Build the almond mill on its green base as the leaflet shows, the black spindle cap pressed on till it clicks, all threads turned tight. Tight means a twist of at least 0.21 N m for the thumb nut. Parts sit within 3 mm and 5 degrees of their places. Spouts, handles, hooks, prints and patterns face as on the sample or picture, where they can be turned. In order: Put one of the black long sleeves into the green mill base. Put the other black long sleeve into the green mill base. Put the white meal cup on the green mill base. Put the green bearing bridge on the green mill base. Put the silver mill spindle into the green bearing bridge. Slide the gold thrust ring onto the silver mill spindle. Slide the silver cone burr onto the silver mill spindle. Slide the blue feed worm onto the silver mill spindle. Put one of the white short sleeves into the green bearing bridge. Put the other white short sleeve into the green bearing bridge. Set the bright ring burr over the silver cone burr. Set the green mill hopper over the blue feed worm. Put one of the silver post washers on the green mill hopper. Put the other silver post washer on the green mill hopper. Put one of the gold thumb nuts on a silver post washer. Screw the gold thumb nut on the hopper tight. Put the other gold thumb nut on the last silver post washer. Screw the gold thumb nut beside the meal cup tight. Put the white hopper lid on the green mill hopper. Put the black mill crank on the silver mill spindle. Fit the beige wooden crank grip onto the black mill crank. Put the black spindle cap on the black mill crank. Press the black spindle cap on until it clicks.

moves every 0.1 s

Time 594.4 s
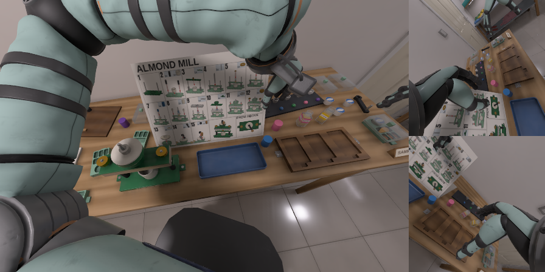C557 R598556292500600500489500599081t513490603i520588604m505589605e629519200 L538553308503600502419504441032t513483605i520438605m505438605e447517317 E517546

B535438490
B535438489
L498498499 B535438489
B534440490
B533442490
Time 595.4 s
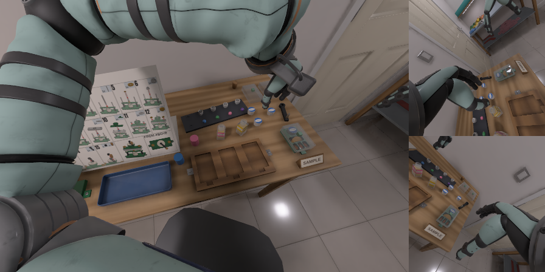C557 R598556292500600500489500599081t513490603i520588604m505589605e629519201 L538553308503600502419504441032t513483605i520438605m505438605e446517317 E517546

B523459493
B521463494
B519467494
B516472495
B513477496
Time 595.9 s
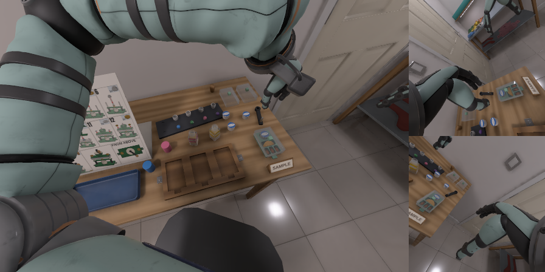C557 R598556292500600500489500599081t513490603i520588604m505589605e628519200 L537553308503600502419504441032t513483605i520438605m505438605e445517317 E517546

B511481497
B508486498
B505491499
hold
hold
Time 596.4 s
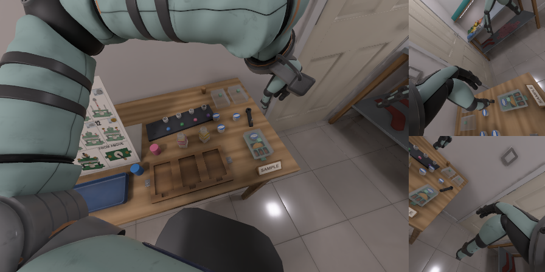C557 R597556292499600500489500599081t513490603i520588604m505589605e628519200 L537553308503600502419504441032t513483605i520438605m505438605e445517317 E517546

hold
hold
hold
hold
hold
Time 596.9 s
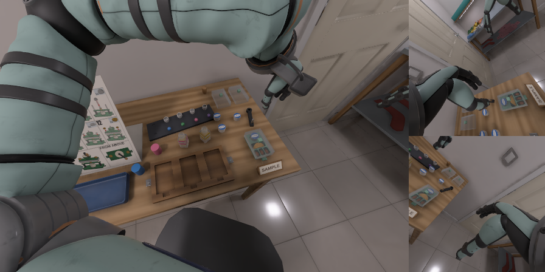C557 R598556292500600500489500599081t513490603i520588604m505589605e629519201 L538553308503600502419504441032t513483605i520438605m505438605e447517317 E517546

hold
hold
hold
hold
hold
